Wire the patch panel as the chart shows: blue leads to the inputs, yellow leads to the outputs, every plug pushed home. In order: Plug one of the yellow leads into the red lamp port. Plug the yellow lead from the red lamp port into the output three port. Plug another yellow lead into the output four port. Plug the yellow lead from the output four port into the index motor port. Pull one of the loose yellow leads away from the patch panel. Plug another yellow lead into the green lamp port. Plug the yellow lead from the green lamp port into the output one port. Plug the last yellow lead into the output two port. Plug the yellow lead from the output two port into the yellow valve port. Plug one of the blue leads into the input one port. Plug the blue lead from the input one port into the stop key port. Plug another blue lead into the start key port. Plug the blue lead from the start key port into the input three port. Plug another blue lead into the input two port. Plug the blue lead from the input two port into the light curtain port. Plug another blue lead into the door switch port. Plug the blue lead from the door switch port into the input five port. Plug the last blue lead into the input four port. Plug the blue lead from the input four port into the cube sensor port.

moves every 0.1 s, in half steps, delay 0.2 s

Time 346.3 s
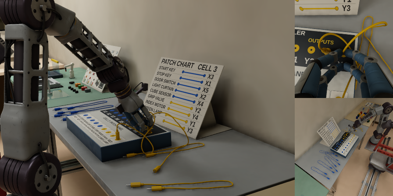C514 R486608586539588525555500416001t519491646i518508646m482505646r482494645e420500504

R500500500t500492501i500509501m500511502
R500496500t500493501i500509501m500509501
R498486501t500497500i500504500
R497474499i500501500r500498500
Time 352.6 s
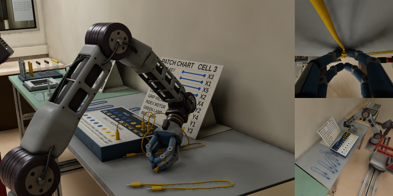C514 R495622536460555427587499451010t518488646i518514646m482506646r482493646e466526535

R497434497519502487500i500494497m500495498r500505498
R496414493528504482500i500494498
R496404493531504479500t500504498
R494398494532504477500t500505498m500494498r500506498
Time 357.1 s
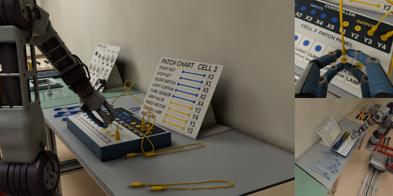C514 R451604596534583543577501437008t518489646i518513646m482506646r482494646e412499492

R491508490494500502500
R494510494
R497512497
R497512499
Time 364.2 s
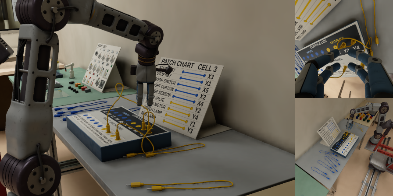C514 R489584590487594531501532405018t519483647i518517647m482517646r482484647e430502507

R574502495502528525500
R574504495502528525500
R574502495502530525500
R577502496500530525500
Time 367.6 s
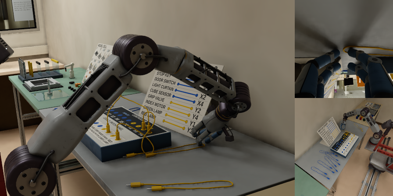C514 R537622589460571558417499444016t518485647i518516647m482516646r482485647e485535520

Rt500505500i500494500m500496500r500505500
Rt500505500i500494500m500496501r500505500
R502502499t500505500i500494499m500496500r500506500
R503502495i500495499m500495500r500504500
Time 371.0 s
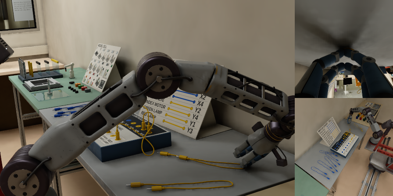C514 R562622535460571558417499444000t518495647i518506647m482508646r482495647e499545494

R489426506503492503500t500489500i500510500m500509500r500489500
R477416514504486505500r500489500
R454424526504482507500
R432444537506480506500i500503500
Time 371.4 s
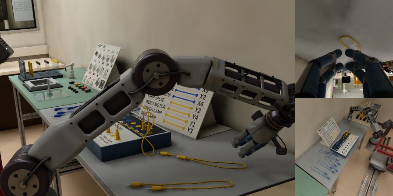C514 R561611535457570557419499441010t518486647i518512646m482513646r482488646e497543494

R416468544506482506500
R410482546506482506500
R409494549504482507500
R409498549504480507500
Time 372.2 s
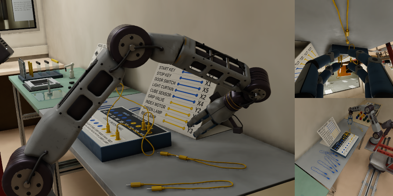C514 R527600553437561548438497422018t518483647i518517647m482517646r482483646e482527504

R412518548504482507500
R423534542506482506500
R450546527504488505500
R477546512501494502500
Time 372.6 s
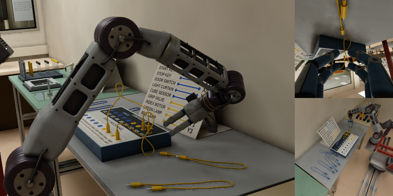C514 R508602563429557541449498414018t518483647i518517647m482517646r482483646e474522509

R492532502
hold
hold
hold
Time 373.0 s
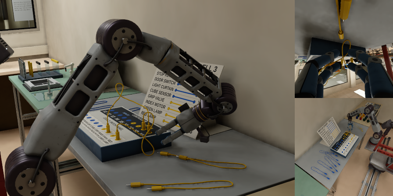C514 R503610565426555539452498412018t518483647i518517647m482517646r482483646e475523513

R501510502
R502524506
R500536506503498501500
R499540504
R499540503
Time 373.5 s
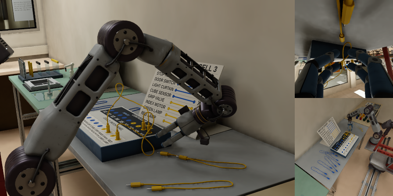C514 R503613566427556539452499412018t518483647i518517647m482517646r482483646e476524514

R499534503
R500526500
R500516500
hold
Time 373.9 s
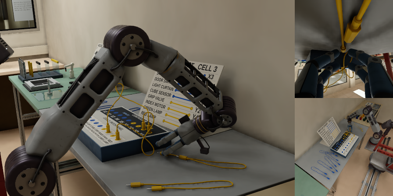C514 R503621566426555539453499412018t518483647i518517647m482517646r482483646e479528515

R500502500
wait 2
Rt501504500i500496500m500497500r500503500
Rt501506500i500495500m500496500r500504500
R502502499i500495500
Rt500506499i500495499m500496500r500504500
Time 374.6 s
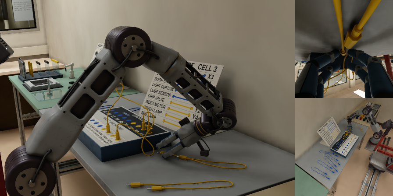C514 R503622566426555539453499412015t518485647i518516647m482515646r482484646e480529515

Rt500501499i500499499m500496500r500504500
Rm500496500r500504500
Rm500495500r500504500
Rm500495500r500504500
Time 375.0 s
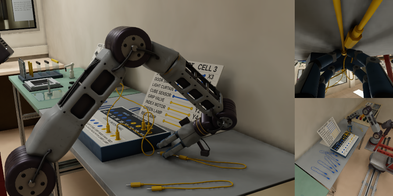C514 R503622566426555539453499412010t518488647i518514647m482511646r482489646e480529515

Ri500500501m500495500r500504500
Rr500504500
Rt500504499i500495499m500496498r500504498
Rt500507497i500490496m500491495r500509495
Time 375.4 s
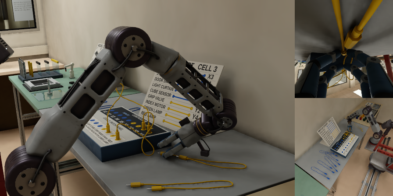C514 R503622566426555539453499412011t518487647i518514647m482506647r482492647e480529515

Rt500508497i500489495m500490494r500510495
Rt500508497i500488495m500490495
Rr500510496
Ri500489496
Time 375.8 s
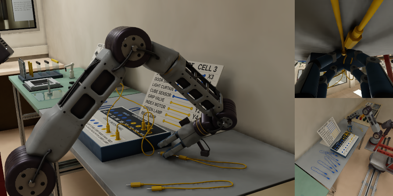C514 R503622566426555539453499412008t518489646i518513646m482505646r482494646e480529515

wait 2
R500490500499498498500
R500476500501496496500
R498462501503492489500t500506498i500490497m500492497r500508497
R496456501502488480500t500504499i500494498m500495498r500505498
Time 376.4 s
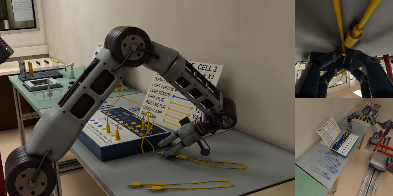C514 R503621566426556538454499411008t518489646i518513646m482505646r482494646e480528515

R494446500504484473500t500503499i500495498m500496498r500504498
R493440498505482469500
R493436498505480469500
R494434500505480469500
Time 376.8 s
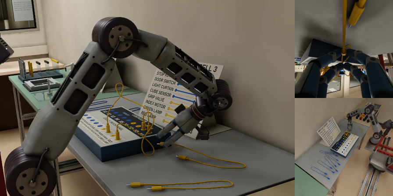C514 R502611566432565533463508408009t518488647i518513647m482506646r482493646e472522514

R496436499506480467500
R493436498506480467500
R489438499505480469500
R486438502505480469500
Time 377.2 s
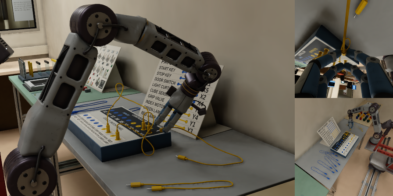C514 R501598565445579527479519404009t518488647i518513647m482506646r482493646e459513512

R473444509504480467500
R463452514506480467500
R454462519506480468500
R448470521505480469500
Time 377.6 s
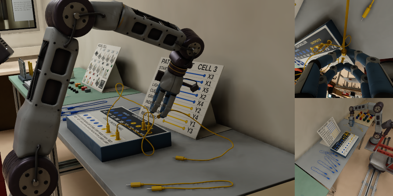C514 R497586566461589523498524403009t518488647i518513647m482506646r482493646e445506508

R443480525504480467500
R439488526506480467500
R439494526506480468500
R439496526506480468500
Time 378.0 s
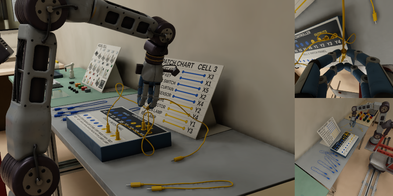C514 R487581571479595522518526405009t518488647i518513647m482506646r482493646e428501502

R439500526505482469500
R439500526504482467500
R442502528506480467500
R441504526506478468500
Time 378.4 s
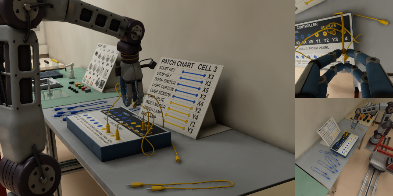C514 R475581576498597524536523410009t518488647i518513647m482506646r482493646e415499494

R441512526506480468500i500494498m500495498
R445520524506480468500
R452536522506480468500
R461550517505480469500
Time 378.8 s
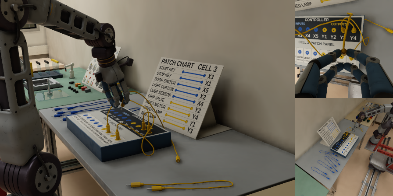C514 R463583582517594529554516417009t518488647i518513647m482506646r482493646e408499485

R472560511505480469500
R481564506505480469500
R490560501505484477500t500504498m500494498r500505498
R494552500504490486500m500495498r500504498
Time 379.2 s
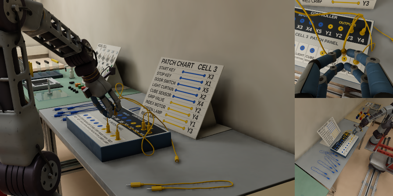C514 R457593585533587536567505426009t518488647i518513647m482506646r482493646e408499481

R497538499
R500526500
R500512500
hold
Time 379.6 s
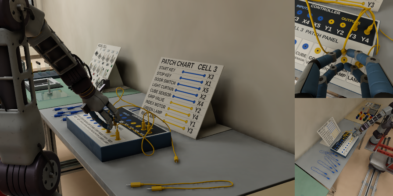C514 R456603585539583540572500430009t518488646i518513647m482506646r482493646e409499484

hold
hold
hold
R496504495
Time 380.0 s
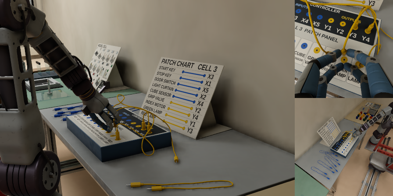C514 R456604585539583540572500430009t518488646i518513647m482506646r482493646e410499485

R492508490498500501500
R489508487
R488508489498500501500
R492508494498500501500
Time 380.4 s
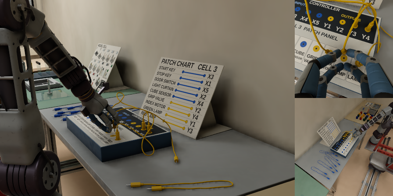C514 R455605584539583539572499430009t518488646i518513647m482506646r482493646e410499484

R497510499
R500512500
R500514500
R500514500
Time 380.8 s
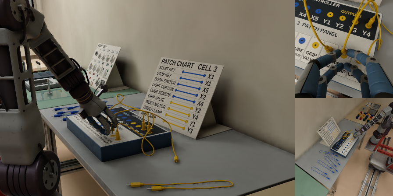C514 R454607583538584538572499430009t518488646i518513647m482506646r482493646e410499484

R500512500
R499508498
R499508498i500493497m500494498r500505498
Rt500504499i500492497r500507498
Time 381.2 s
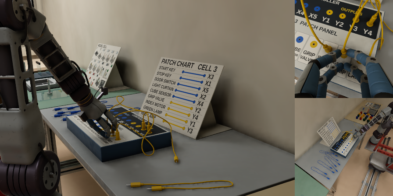C514 R454609583539584538572499430009t518488646i518513646m482506646r482493646e410499486

Rt500505498i500491496m500492496r500508497
Rt500506498i500490496m500491496
Rt500507498i500489496m500490496r500509496
R502504499t500506498i500492497m500492497r500507497
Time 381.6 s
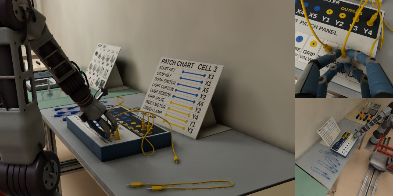C514 R453609583539584539572499430008t518488646i518512646m482505646r482493646e410499486

R502502499497500503500t500502499i500497499m500497499r500503499
R502498499494500506500t500499500i500501500m500501500r500499500
R504494499494500506500
R502490499494500506500t500499500i500501500m500501500r500499500
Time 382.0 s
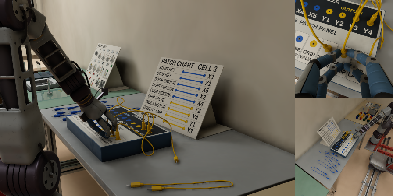C514 R454609583537585538572499430009t518488647i518513646m482505646r482493646e410499486

R502482499494500508500t500499500m500501500r500499500
R502478499494500508500t500498500i500502500m500502500r500498500
R502482499
Rm500504500r500496500
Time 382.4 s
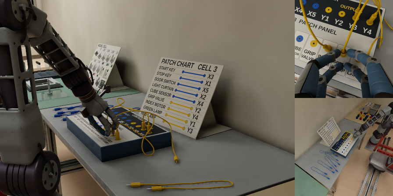C514 R454607582533588534572500430013t518486647i518514646m482507646r482491646e410499486

Rt500501500m500506500r500496500
Rt500501500i500499500r500496500
hold
Rt500502500m500498500r500501500
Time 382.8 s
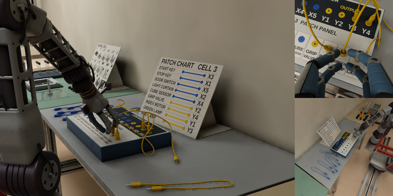C514 R454605582532589533572500430015t518485647i518516646m482512646r482487646e410499485

R503500501t500505500i500496500m500496500r500504500
R503500503t500505500i500496500m500496500
R503500503t500506500i500496500m500495500r500504500
R503500501t500506500i500496500m500495500r500504500
R502502499t500500499i500500501m500495500r500504500
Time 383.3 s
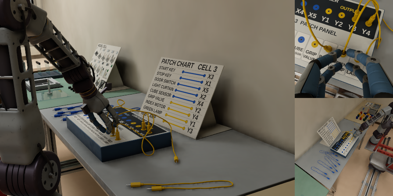C514 R454605583532589533572500431007t518490647i518513646m482510646r482489646e410499486

Rt500499499i500500499r500504500
R499504498t500505498i500495498m500497499r500503499
R497506499t500511496i500488495m500491495r500509495
R496510499t500514494i500482492m500484491r500515491
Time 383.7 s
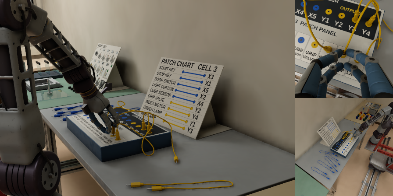C514 R454605583532589533572500431006t518491647i518512647m482506647r482492647e410499486

R496514499t500514494i500480491m500483491r500516491
R497520499
R497522499
R499526498
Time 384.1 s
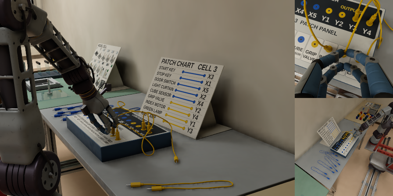C514 R454606583532589533572500431002t519494646i518512646m482505646r482494645e410499486

R499528498
R501526497
Ri500482492m500485492r500515493
Rt499508497i500488496m500490496r500509497
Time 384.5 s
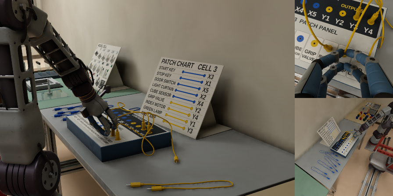C514 R453608583532588534572500431001t519494646i518511646m482505646r482494645e410499487

Rt499506498i500491497m500494497r500506498
R501518497495500504500
R501512497t499502498i500494498m500498498r500502498
R502508499t499495500i500501500m500506500r500495500
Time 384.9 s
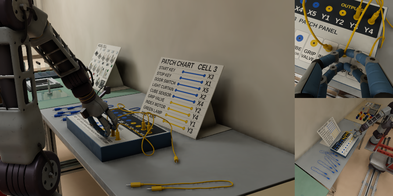C514 R453608583533588534572500431002t519494646i518511646m482505646r482493646e410499487

R502504499t499490501i500505501m500511501r500491501
R502502499t499491501i500506501r500491501
R500498500t500492501i500506501
R500494500500500500500t500497500i500503500
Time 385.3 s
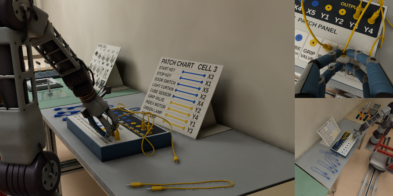C514 R454608583532589533572500431012t518486647i518514646m482512646r482487646e410499487

R497486499t500500499i500502500
R497474499498500501500t500501500
R495458497492498502500t500501500
R497444497485494507500i500499500
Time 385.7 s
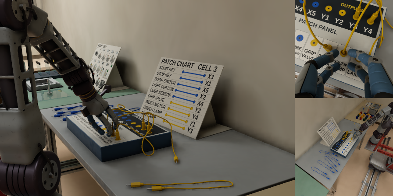C514 R453606582532589533572500431019t518482646i518517646m482516647r482483646e410499487

R504430492477492512500i500499500
R515424487469490514500
R533432479465488516500
R553446470464486518500
